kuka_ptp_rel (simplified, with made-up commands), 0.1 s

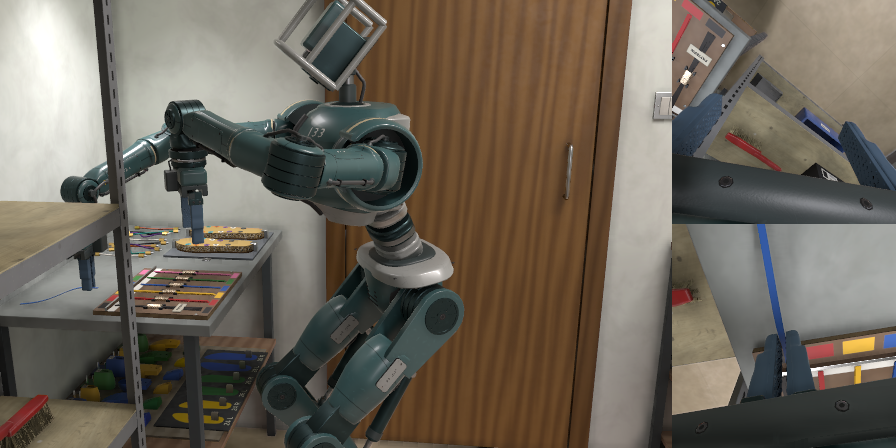R joints 92 12 -112 53 -75 74 -117, 597 -110 55, 0 0 -100, -41 -91 0, 6. L joints 101 44 -84 113 -77 100 -110, 401 162 231, 0 0 -100, 0 100 0, 110. Torso joints 268. Base. Camera 582 1465 582, -33 -91 -26, -94 34 0

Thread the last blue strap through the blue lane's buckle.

R: PTP_REL {A1 3.27, A2 1.77, A3 0.44, A4 6.09, A5 0.47, A6 1.16, A7 3.85}
R: GRIP(4.7)
L: PTP_REL {A1 0.08, A2 0.02, A3 0.06, A4 0.01, A5 0.09, A6 0.07, A7 0.01}
